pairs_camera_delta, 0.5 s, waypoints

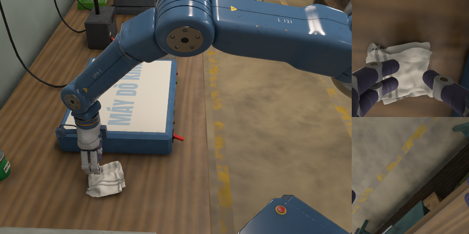R 274 -365 1368, -1 76 65, -73 44 -52, 126, tips 0 -75 146, 12 74 147, -12 74 147. L -215 124 913, -1 76 65, 3 -65 76, 27, tips 0 23 145, 12 -21 147, -12 -22 146. Camera 1549, 1 -76 -65

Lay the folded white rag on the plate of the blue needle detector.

R: position x=+0 y=+0 z=+1 rotation rx=+0.0 ry=+0.0 rz=+0.1 | L: position x=+12 y=+5 z=+34 rotation rx=+0.1 ry=-5.3 rz=-4.4 grip=-12 thumb thumb_x=+0 thumb_y=-5 thumb_z=-1 index index_x=+0 index_y=+5 index_z=-1 middle middle_x=+0 middle_y=+4 middle_z=-1
